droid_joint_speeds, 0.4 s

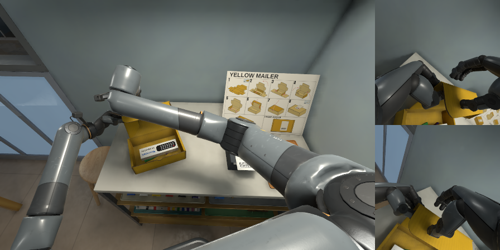R joints 54 15 -51 83 20 -83 59, 650 50 226, 0 0 -100, 100 4 0, 51, tips 16 9 124, 26 77 125, 6 77 124, -15 77 121. L joints 19 20 -10 87 74 -50 42, 651 84 178, -2 -98 -22, -96 -4 29, 2, tips 20 -30 122, 23 -47 124, 6 -50 122, -13 -52 120. Torso joints 793. Base. Head -17 50. Camera 122 -22 693, 61 -19 -77, -29 -96 0

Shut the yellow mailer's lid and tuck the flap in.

[0.00, -0.01, 0.00, 0.00, 0.00, 0.00, 0.00, 0.66, 0.002, 0.012, 0.000, 0.000, 0.000, 0.000, 0.000, 0.000, 0.000, 0.000, 0.000, 0.000, -0.06, 0.04, 0.05, 0.06, 0.08, -0.02, -0.11, 0.98, -0.001, 0.063, 0.022, 0.003, -0.045, 0.022, 0.000, -0.015, 0.006, 0.000, -0.008, 0.001, 0.001, 0.000, 0.000, 0.000, 0.00, 0.00]
